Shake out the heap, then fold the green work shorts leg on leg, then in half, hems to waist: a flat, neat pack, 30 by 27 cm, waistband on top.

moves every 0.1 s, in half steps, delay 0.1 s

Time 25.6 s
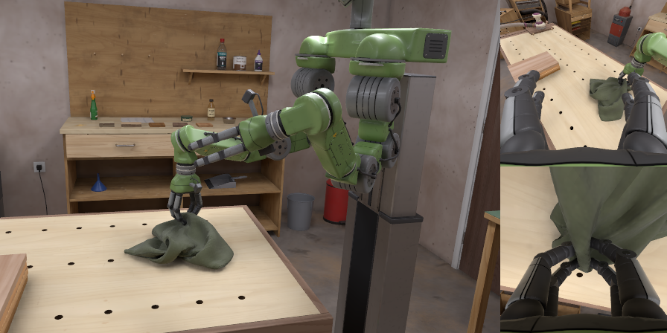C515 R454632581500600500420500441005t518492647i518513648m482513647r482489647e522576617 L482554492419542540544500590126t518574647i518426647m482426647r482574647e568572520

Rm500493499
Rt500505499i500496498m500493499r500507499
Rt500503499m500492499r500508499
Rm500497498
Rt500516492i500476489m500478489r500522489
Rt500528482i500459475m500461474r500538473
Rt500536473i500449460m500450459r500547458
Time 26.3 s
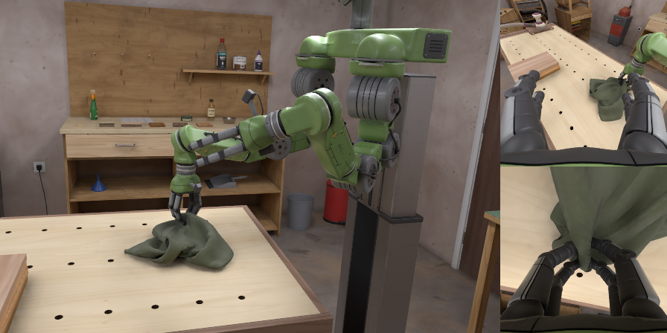C515 R454632581500600500420500441001t518496647i518513648m482511648r482493648e522576617 L482554492419542540544500590126t518574647i518426647m482426647r482574647e568572520

Rm500451460r500547459
Rt500535474i500450461r500546460
R501488501499500501500
R503474500498500504500
R503458500497502506500
R501446499497502506500
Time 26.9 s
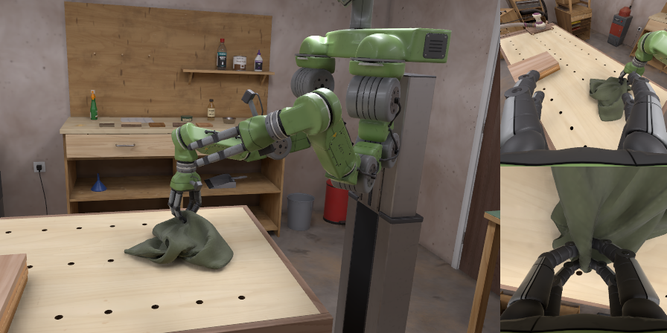C515 R454629580499600500420499441001t518496647i518513648m482511648r482493648e523575617 L482554492419542540544500590126t518574647i518426647m482426647r482574647e568572520

R503438497496502507500
R502434496496504507500
R502434496496504507500e501492499 Le497500500
R503434497497504508500e499500499
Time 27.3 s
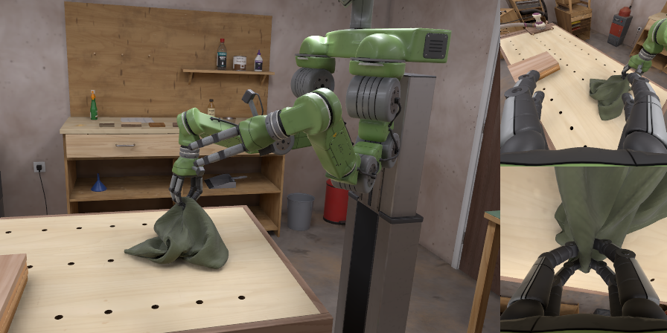C515 R454617579493600497419493443001t518496647i518513648m482511648r482493648e525571617 L482554492419542540544500590126t518574647i518426647m482426647r482574647e568572520

R503436497494504511500e503498500
R503438497493504513500e503502500 Le499500499
R503442497491504514500e508504503
R503444497491504517500i500449461e510508504 Le500498500
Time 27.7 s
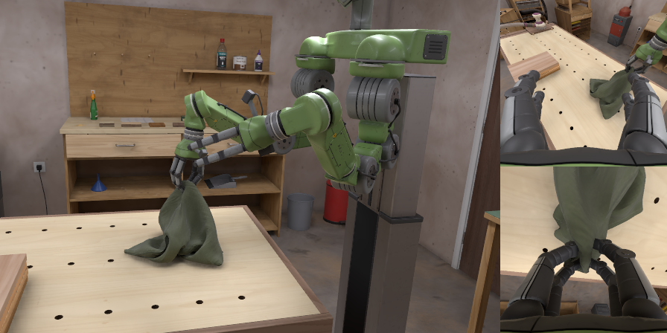C515 R454603578485599493418484445001t518496647i518513648m482511648r482493648e526571617 L482554492419542540544500590126t518574647i518426647m482426647r482574647e568572520

R503448497490502518500e510514504 Le500498500
R503448497488502520500e511512506
R503450500488504520500e513510505 Le497502497
R501450499488504520500
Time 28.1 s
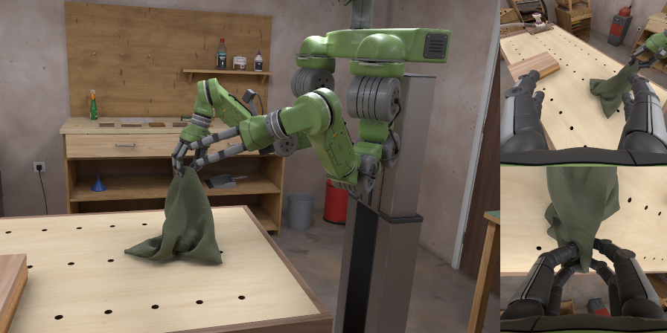C515 R454592577472595486420468449001t518496647i518513648m482511648r482494647e528574619 L482554492419542540544500590126t518574647i518426647m482426647r482574647e568572520

R503450497488504520500
R504452499488504520500
R503452500488504520500
R503452497490502518500
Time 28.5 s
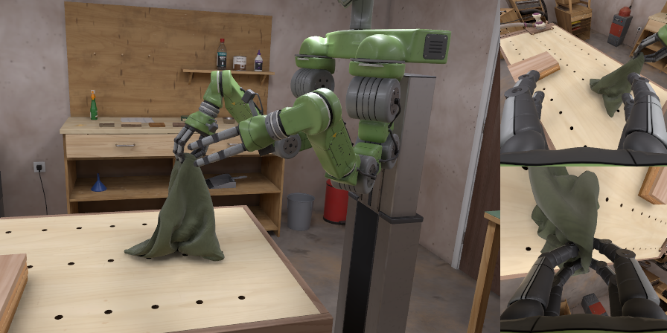C515 R454581576458588479424453455001t518497647i518513648m482511648r482494647e531575620 L482554492419542540544500590126t518574647i518426647m482426647r482574647e568572520

R503450497491502520500
R503448497490504521500
R503448497488504520500
R504448499488504520500r500545462
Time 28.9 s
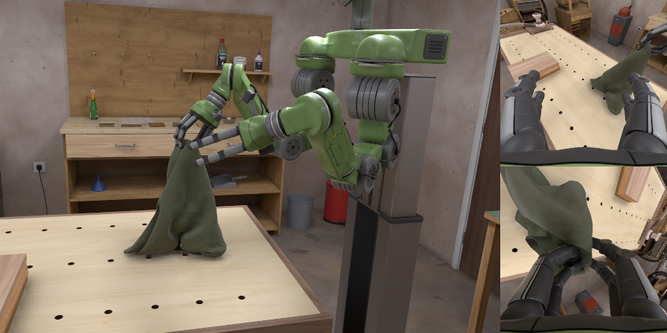C515 R453570575445579473431439460001t518497647i518513648m482511648r482494647e533577620 L482554492419542540544500590126t518574647i518426647m482426647r482574647e568572520

R504444499488502520500
R503442497490502518500
R503440497490502515500e488496490 Le500498500
R503440497491500514500
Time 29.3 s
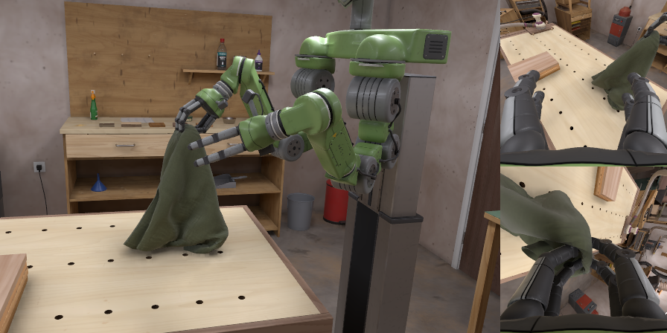C515 R453558574434568469440427467001t518497646i518514648m482511648r482494647e533577619 L482554492419542540544500590126t518574647i518426647m482426647r482574647e568572520

R503436497491500514500
R503436497491500514500
R504434499491502517500
R504434499491502517500e482488484 L503498503
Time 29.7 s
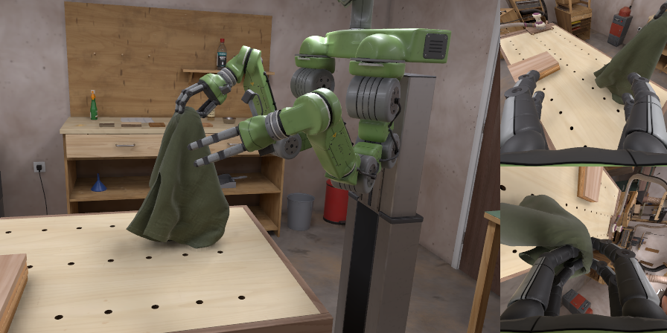C515 R453545573428559465448419472001t518497646i518514648m482511648r482494647e530575617 L482554492419542540544500590126t518574647i518426647m482426647r482574647e568572520

R506432497491500514500i500448460e472490477 Le499500499
R504432496491500514500e474484478
R503432497490500515500e481480483
R504432499491500517500e483478483
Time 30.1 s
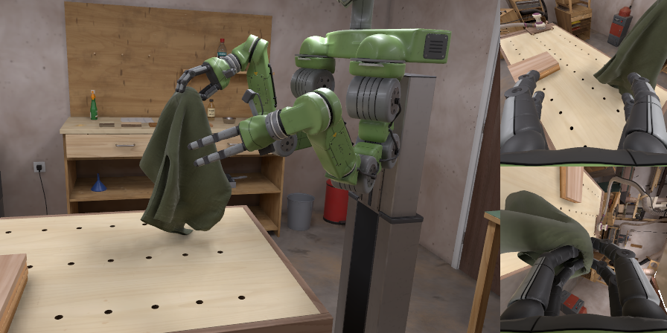C515 R453531572421549462457413478000t518497646i518514648m482512648r482495646e526572613 L482554492419542540544500590126t518574647i518426647m482426647r482574647e568572520

R504434499493502515500t501533476e482478481
R504440499493502513500
R504452499493500510500
R503464500496500507500
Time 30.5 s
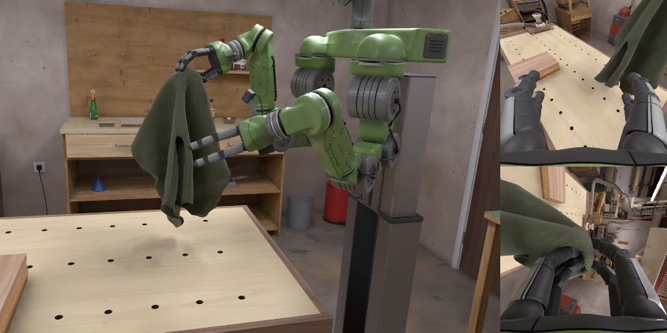C515 R454517571417538460466408483000t518497646i518514648m482512648r482495646e523567609 L482554492419542540544500590126t518574647i518426647m482426647r482574647e568572520

R503478503497500506500
R503490503
hold
hold
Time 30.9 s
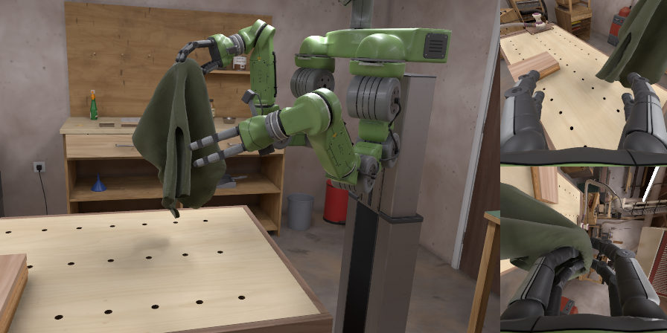C515 R453512570415534459469406485000t518497646i518514648m482512648r482495646e521565608 L482554492419542540544500590126t518574647i518426647m482426647r482574647e568572520

hold
hold
hold
hold
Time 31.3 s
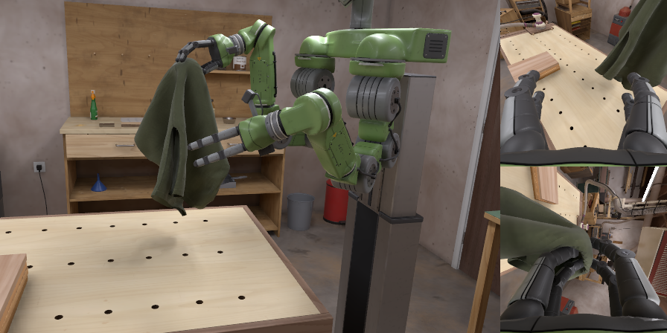C515 R454512570415534459469406485000t518497646i518514648m482512648r482495646e521565608 L482554492419542540544500590126t518574647i518426647m482426647r482574647e568572520

hold
hold
hold
hold
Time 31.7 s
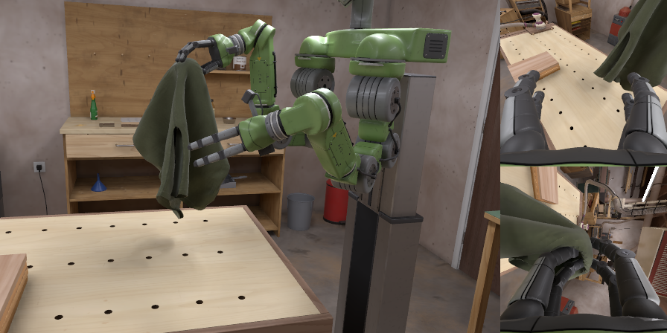C515 R454512570415534459469406485000t518497646i518514648m482512648r482495646e521565608 L482554492419542540544500590126t518574647i518426647m482426647r482574647e568572520

hold
hold
hold
hold
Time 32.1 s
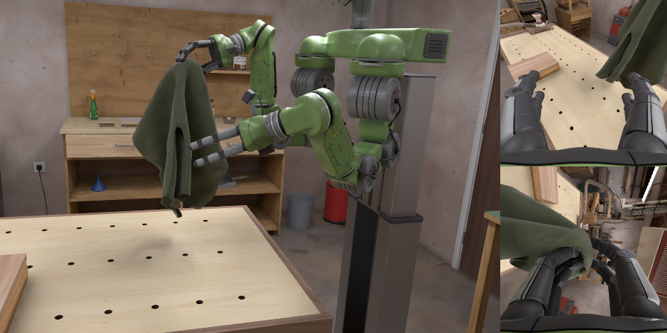C515 R454512570415534459469406485000t518497646i518514648m482512648r482495646e521565608 L482554492419542540544500590126t518574647i518426647m482426647r482574647e568572520

hold
hold
hold
hold
